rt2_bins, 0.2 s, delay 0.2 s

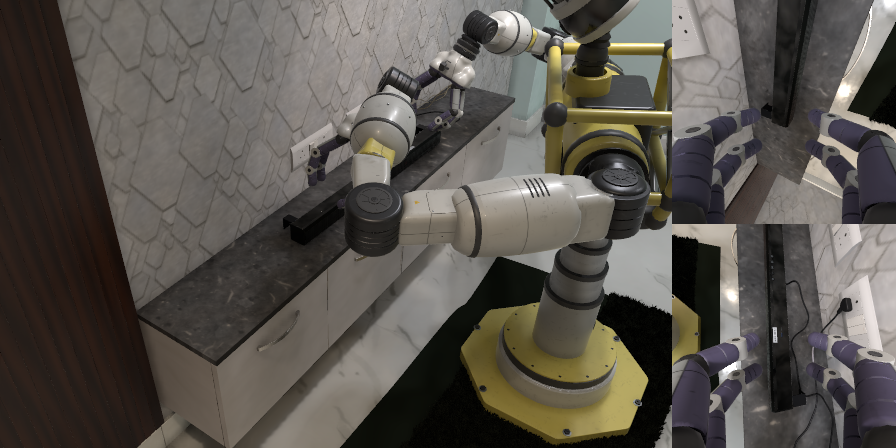R 544 -383 161, 43 30 -85, 87 -40 30, 80, tips 29 -53 234, 29 52 234, -29 52 234, -29 -52 234. L 720 132 163, 46 19 -87, -87 26 -41, 78, tips 30 52 235, 29 -52 234, -29 -52 234, -29 52 234. Camera 314 1579 1119, 22 -78 -58, -96 -26 0

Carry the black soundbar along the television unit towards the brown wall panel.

0 126 127 123 125 128 130 154 128 128 128 128 128 128 128 128 128 128 128 128 131 122 122 136 131 125 154 128 128 128 128 128 128 128 128 128 128 128 128
